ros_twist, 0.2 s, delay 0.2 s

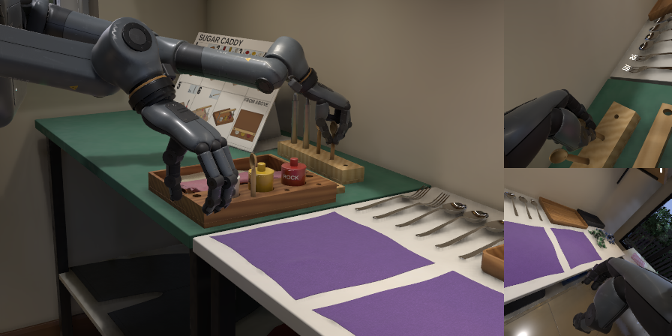R 412 -489 956, 0 -1 -100, 76 -65 0, 55, tips 16 11 124, 27 82 125, 6 83 125, -16 83 121. L 797 63 886, 9 8 -99, -99 6 -8, 0, tips 17 -39 123, 24 -52 124, 6 -55 124, -13 -40 59. Base. Camera 294 -1378 1264, 20 94 -29, 98 -21 2

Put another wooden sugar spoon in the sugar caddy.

right_twist: {linear: {x: 0.000, y: 0.000, z: 0.000}, angular: {x: 0.00, y: 0.00, z: 0.00}}
right_gripper: {position: 0.056}
right_thumb: {thumb_x: 0.000, thumb_y: 0.000, thumb_z: 0.000}
right_index: {index_x: 0.000, index_y: 0.000, index_z: 0.000}
right_middle: {middle_x: 0.000, middle_y: 0.000, middle_z: 0.000}
right_ring: {ring_x: 0.000, ring_y: 0.000, ring_z: 0.000}
left_twist: {linear: {x: 0.000, y: 0.001, z: 0.042}, angular: {x: 0.00, y: 0.00, z: 0.00}}
left_gripper: {position: 0.000}
left_thumb: {thumb_x: 0.000, thumb_y: 0.000, thumb_z: 0.000}
left_index: {index_x: 0.000, index_y: 0.000, index_z: 0.000}
left_middle: {middle_x: 0.000, middle_y: 0.000, middle_z: 0.000}
left_ring: {ring_x: 0.000, ring_y: 0.000, ring_z: 0.000}
cmd_vel: {linear: {x: 0.000, y: 0.000}, angular: {z: 0.00}}
